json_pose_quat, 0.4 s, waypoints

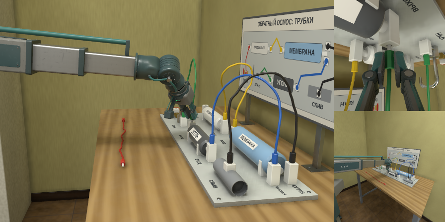R 650 -539 937, 67 2 -74, -5 100 -2, 13. Base. Camera -339 -1092 1209, 81 54 -22, 55 -83 1
{"arm": {"position": [0.650, -0.539, 0.937], "rotation": [0.357, -0.026, 0.934, 0.000], "gripper": 0.013}, "base": [0.000, 0.000, 0.000]}

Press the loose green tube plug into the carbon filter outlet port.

{"arm": {"position": [0.650, -0.539, 0.920], "rotation": [0.354, -0.026, 0.935, 0.000], "gripper": 0.000}}
